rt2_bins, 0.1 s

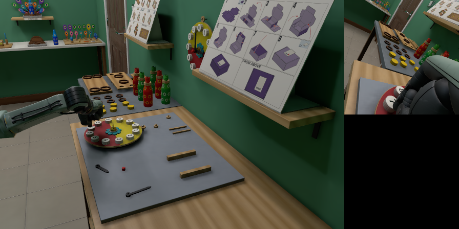R 427 -112 81, 20 17 -96, 87 41 26, 0, tips 27 53 97, 24 57 149, 8 52 90, -14 48 79. Base. Camera -303 -932 610, 79 45 -42, 51 -86 2

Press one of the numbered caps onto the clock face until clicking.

0 121 122 125 128 128 128 255 128 128 128 127 128 128 128 128 128 128 128 128 128 128 128
